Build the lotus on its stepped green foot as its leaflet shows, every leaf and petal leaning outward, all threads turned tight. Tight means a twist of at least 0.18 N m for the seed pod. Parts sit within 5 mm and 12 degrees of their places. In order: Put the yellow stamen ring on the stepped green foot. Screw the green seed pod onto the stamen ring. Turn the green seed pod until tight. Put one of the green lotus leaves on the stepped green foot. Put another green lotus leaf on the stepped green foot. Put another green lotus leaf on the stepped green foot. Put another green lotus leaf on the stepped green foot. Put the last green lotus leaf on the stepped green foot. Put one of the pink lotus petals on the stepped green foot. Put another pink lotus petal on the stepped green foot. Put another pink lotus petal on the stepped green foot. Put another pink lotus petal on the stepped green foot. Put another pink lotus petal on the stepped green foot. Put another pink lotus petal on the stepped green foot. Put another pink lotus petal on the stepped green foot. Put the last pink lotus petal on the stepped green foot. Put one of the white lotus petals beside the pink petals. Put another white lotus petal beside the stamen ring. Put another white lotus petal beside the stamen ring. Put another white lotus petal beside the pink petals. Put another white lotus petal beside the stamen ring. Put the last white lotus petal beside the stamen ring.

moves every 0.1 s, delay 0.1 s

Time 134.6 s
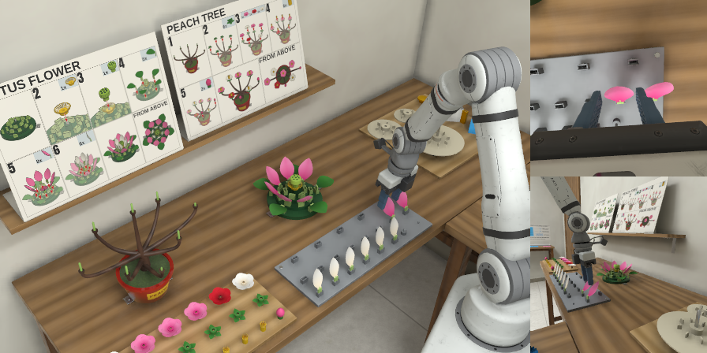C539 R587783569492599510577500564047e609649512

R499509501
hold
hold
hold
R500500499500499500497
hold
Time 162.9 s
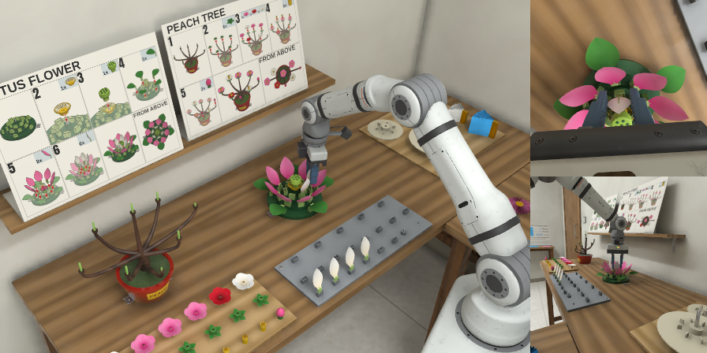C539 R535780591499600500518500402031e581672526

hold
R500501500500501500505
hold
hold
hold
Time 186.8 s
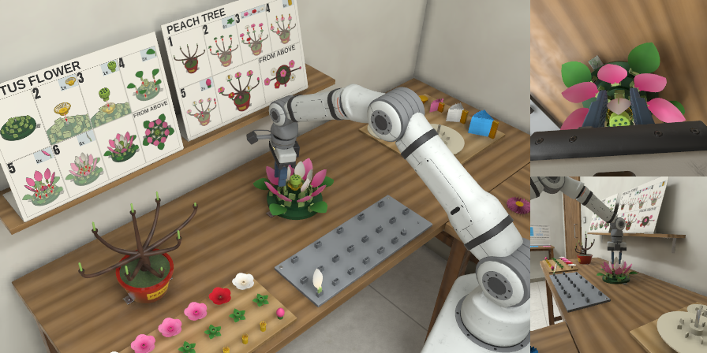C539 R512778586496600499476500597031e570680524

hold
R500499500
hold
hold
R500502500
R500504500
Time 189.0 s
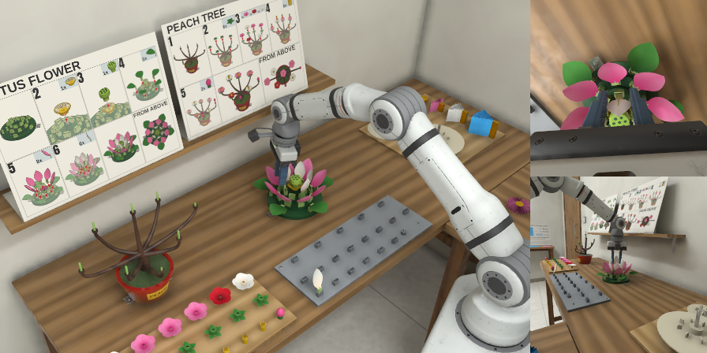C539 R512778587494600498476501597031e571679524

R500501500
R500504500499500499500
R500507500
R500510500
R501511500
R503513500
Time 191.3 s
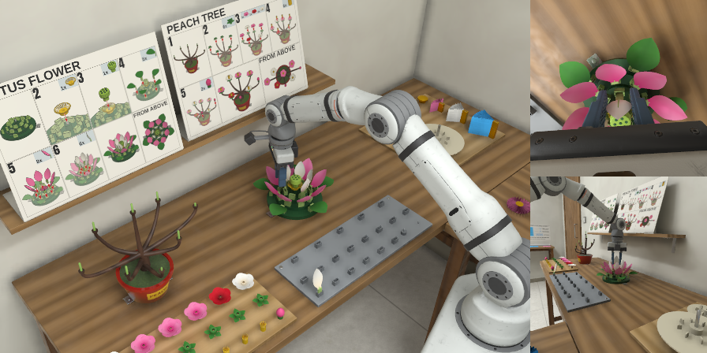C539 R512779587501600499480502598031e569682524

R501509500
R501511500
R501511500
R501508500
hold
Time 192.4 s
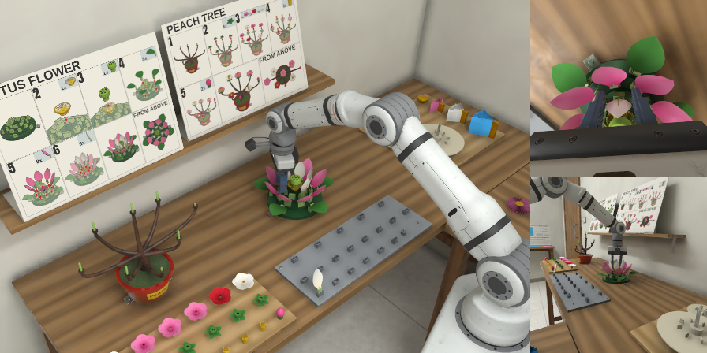C539 R513785587501600499480501598036e568684525

hold
hold
R498489499
R495478498
R495467496
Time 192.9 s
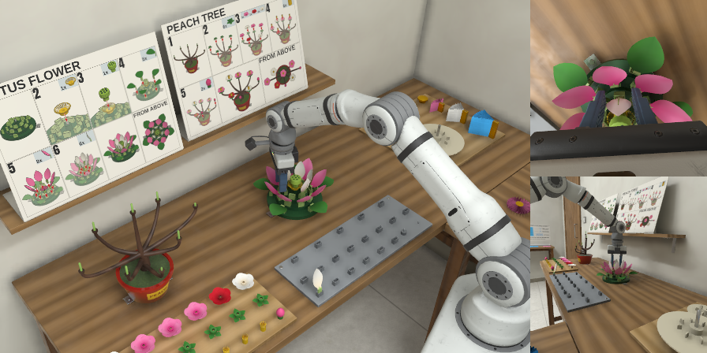C539 R512782587501600499480501598036e568683525

R498462494500501500500
R502452487500504500500
R506446476499509500500
R509448462499514500500
R512457452499517499500
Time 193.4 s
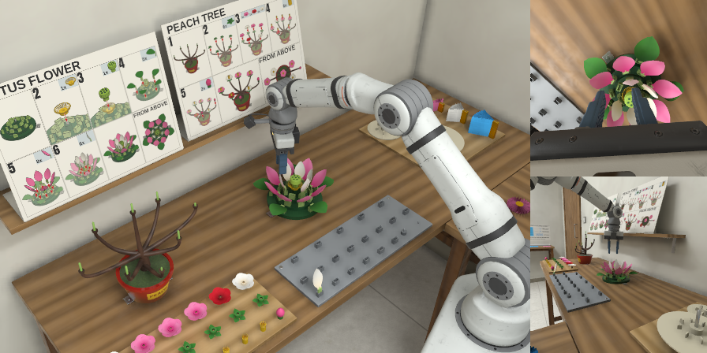C539 R513760580501600498488502599036e572672518

R514468443500520498500
R516478437500523498500
R517488434499524498500
R517496433499524499500
R516504433499524499500
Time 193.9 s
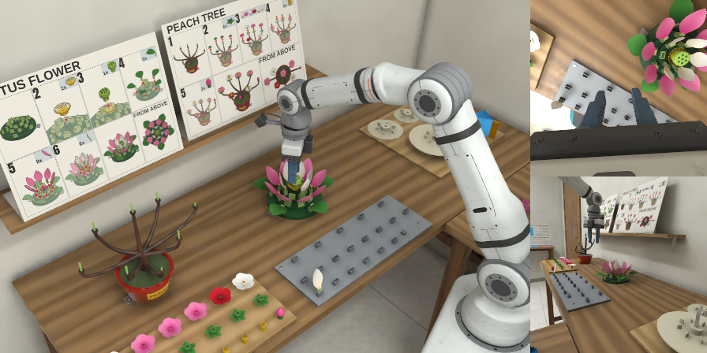C539 R520747550502600498525501597036e583651498

R516510433499524498500
R516518436499524498500
R515525439499523498500
R514532442500521499500
R513539447500519499500
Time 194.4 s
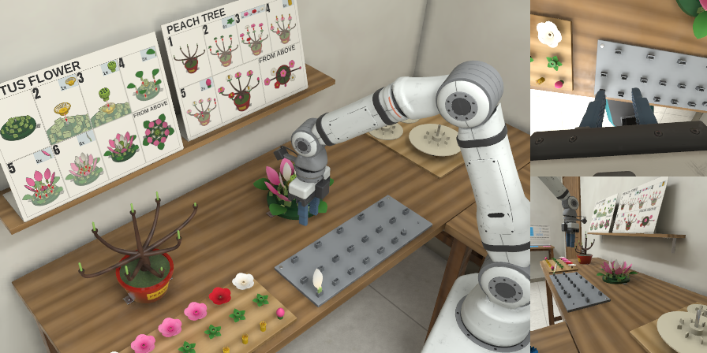C539 R528755518503600497561501579036e591642482

R511546457499516499500
R508550469499512499500
R504544482499507499500
R502533491
R500517498
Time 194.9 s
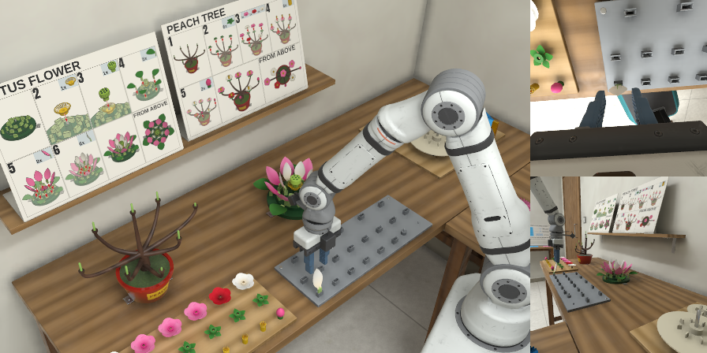C539 R532777501504600496576500565036e583644480

R500506500
hold
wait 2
R500506500501500500500
R500513500
R500517499
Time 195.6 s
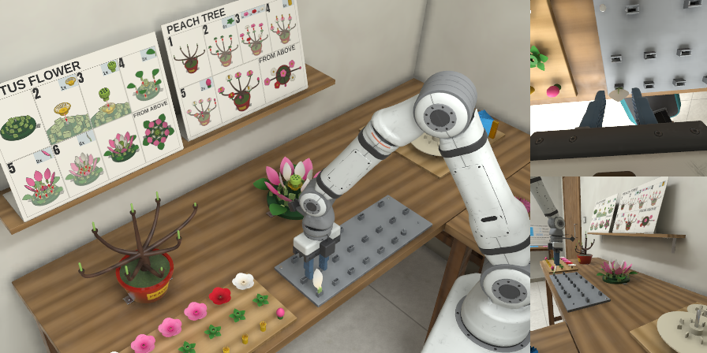C539 R532781501504600496576500565036e580646481

R501515499
R501509499500501501500
hold
hold
hold
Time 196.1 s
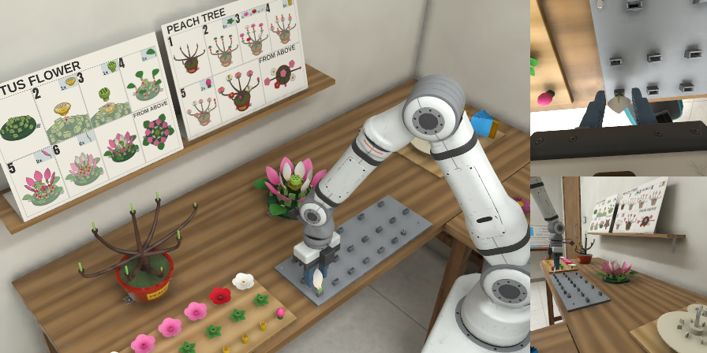C539 R532787501503600496577500564036e576649482

R500500501500500500497
hold
hold
R500499500500500500497
hold
R500499499500499500497
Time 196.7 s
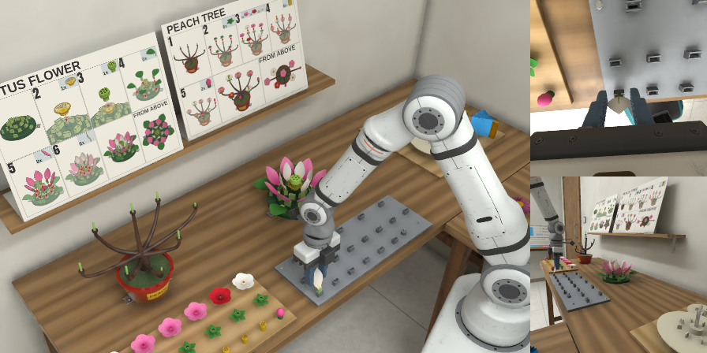C539 R532787501503600496577500564032e576649483

hold
R500500500500500500500
R500494501500500500500
R499484502
R497473511500492500500
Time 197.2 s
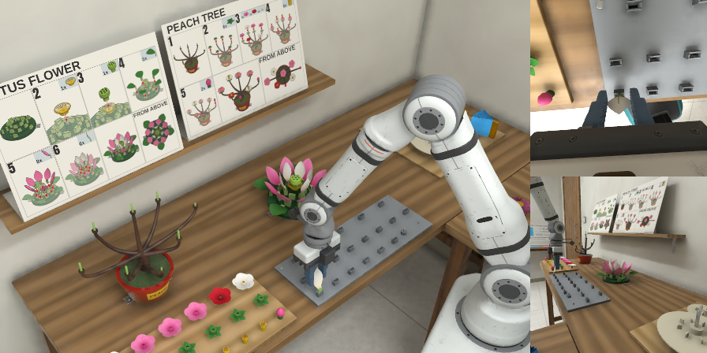C539 R532786501503600497577500564031e577649482

R495468526500479501500
R493468543499466502500
R491472557499456502500
R490477565500450502500
R489482568501447502500
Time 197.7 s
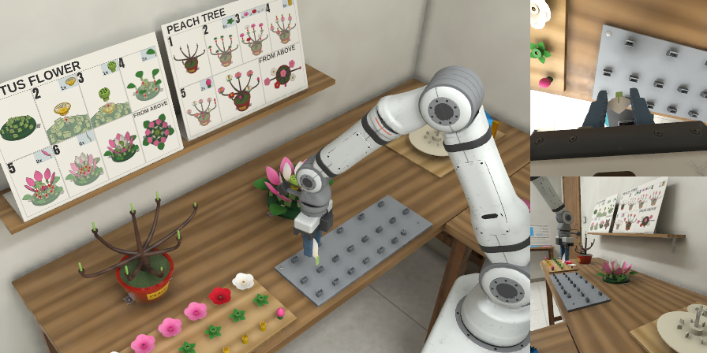C539 R529772516502600497544502590031e584646485

R488485569501446502500
R488489569501445501500
R488494570501444501500
R489499570501444501500
R489506568501447502500
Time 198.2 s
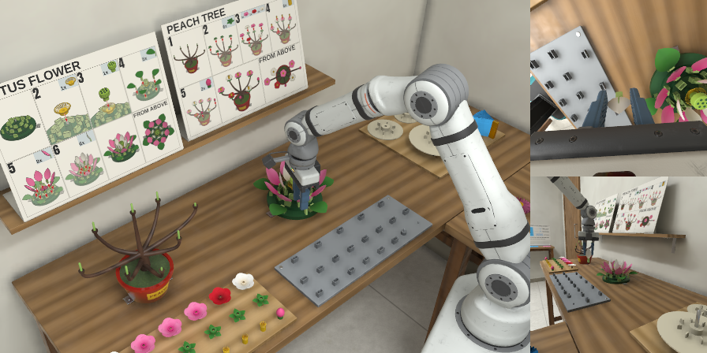C539 R524765547502600499464502593031e581653500

R489515562501451501500
R491523547501462501500
R495527528501477501500
R498522511501490501500
R499512503
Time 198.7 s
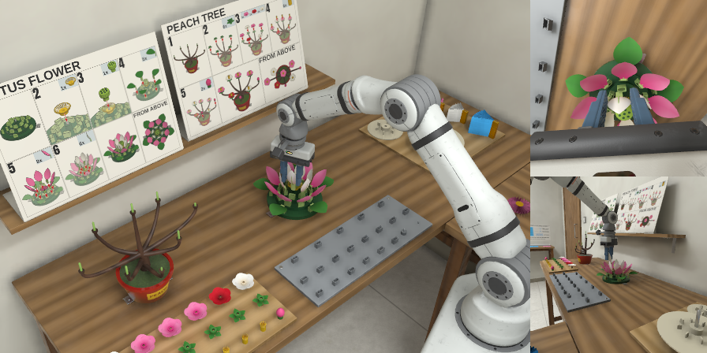C539 R519773577501600500407501537031e574669517

R499503500501499500500
hold
R500500499
hold
hold
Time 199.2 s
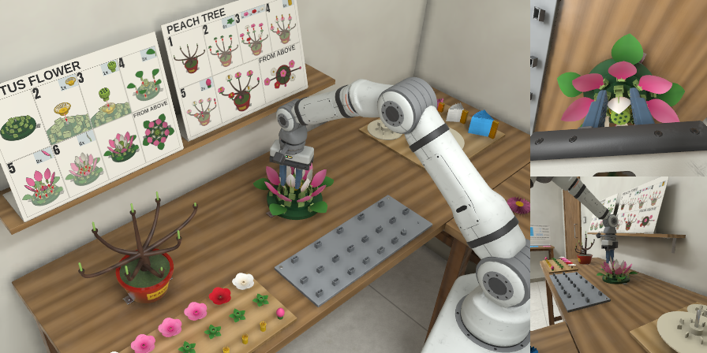C539 R519776578501600501406500534031e574670518

R501501500
R501502499
R501506500
R500509500
R500511501
R500511501
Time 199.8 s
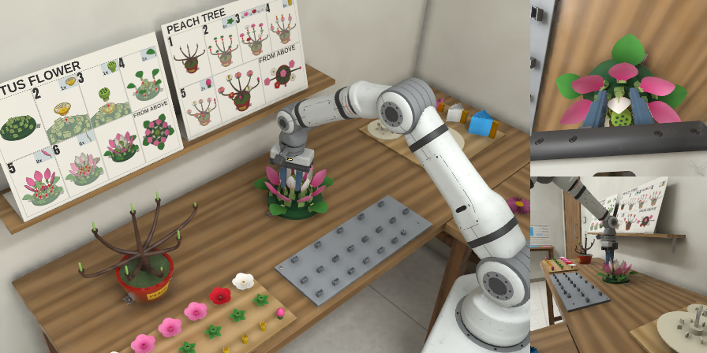C539 R519778578501600501406500534031e573671518

R501507501
R501503500
hold
hold
hold
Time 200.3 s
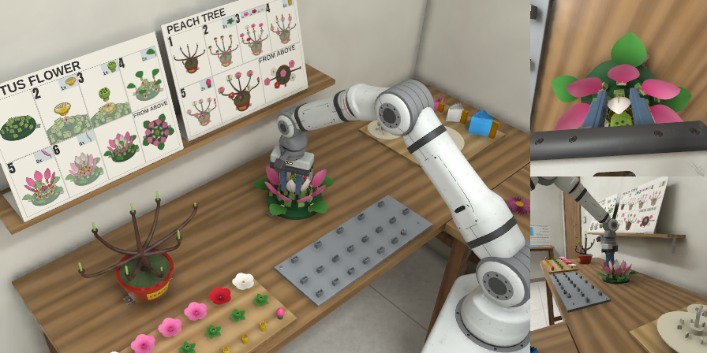C539 R519781578500600501406500534031e573672519

R500500500500500500505
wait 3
R500500500
hold
hold
R500490500
R500481500
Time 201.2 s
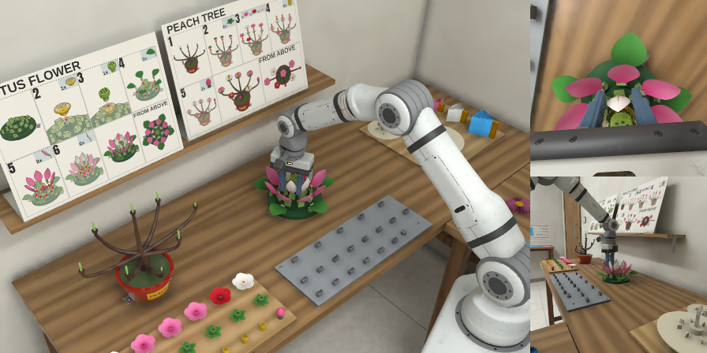C539 R519781578500600501406500534036e573672519

R500472500
R500470499
R500472499
R500476499
R500486500
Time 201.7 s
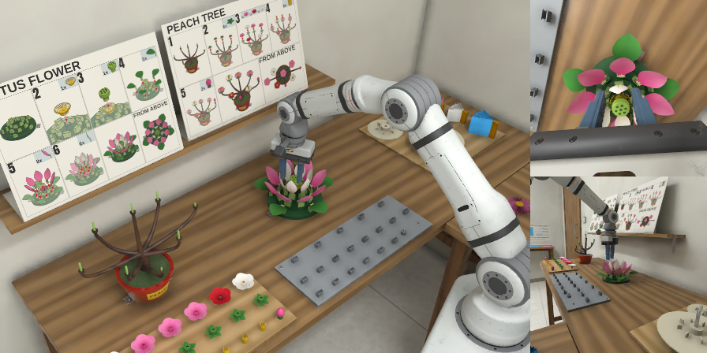C539 R519769578500600501406500534036e575667516

hold
hold
hold
hold
R508495490500500500540
R517490480500500500540
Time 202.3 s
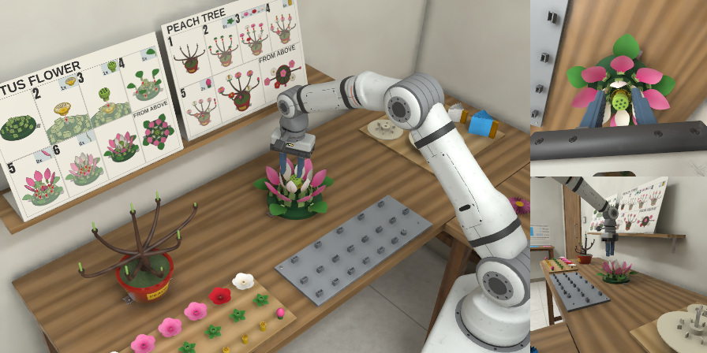C539 R519765578501600501406500534036e576666515

R526484469500500501540
R531482464500500500540
R533481461500500500540
R532481462500500500540
R528484467499500500539
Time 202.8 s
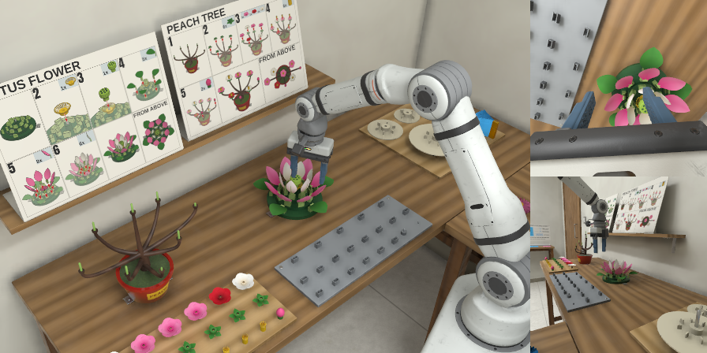C539 R531758564500600502406499534071e586652504

R522488475
R512493486
hold
hold
hold
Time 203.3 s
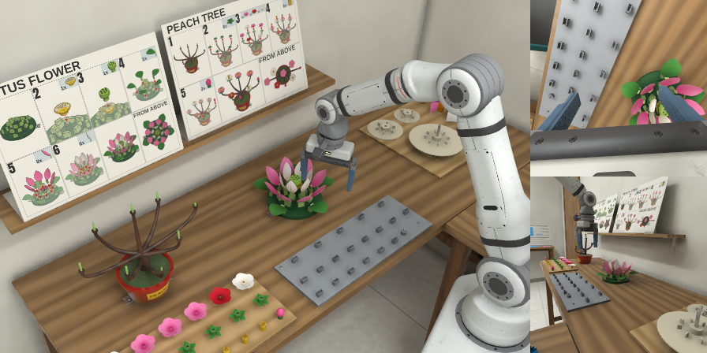C539 R540753553500600501406499534110e594644495

hold
hold
hold
hold
hold
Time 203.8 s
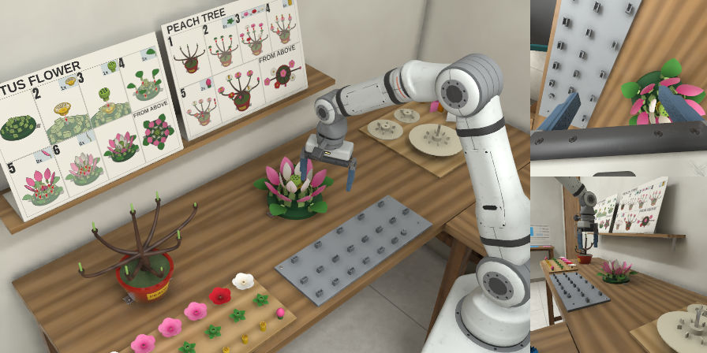C539 R540753553500600501406500534110e594645495

hold
hold
hold
hold
hold
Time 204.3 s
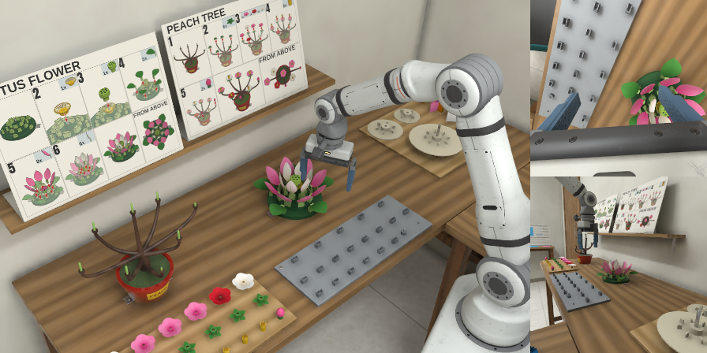C539 R540753553500600501406500534110e594645495

done
